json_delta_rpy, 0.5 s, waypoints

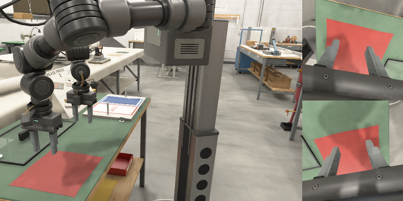R 434 29 164, 0 0 -100, -90 44 0, 51. L 547 256 165, 0 0 -100, 89 -45 0, 52. Base. Camera 401 971 553, -25 -92 -31, -97 26 3

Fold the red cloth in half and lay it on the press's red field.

{"right": {"position": {"x": 37.5, "y": 11.3, "z": -113.5}, "rotation": {"roll": -0.1, "pitch": 0.2, "yaw": 0.0}, "grip": 0.35}, "left": {"position": {"x": 20.6, "y": -22.7, "z": -115.3}, "rotation": {"roll": -0.1, "pitch": -0.2, "yaw": 0.0}, "grip": 0.36}}
